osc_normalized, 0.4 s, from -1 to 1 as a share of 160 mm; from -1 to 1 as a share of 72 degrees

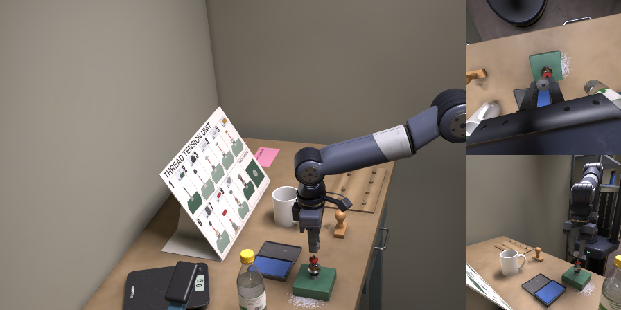R 539 247 134, -1 -1 -100, -28 96 0, 24. Camera 19 1376 1103, 47 -73 -49, -87 -49 -10

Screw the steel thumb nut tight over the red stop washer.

[-0.005, 0.053, -0.047, -0.004, -0.001, 0.009, 0.72]
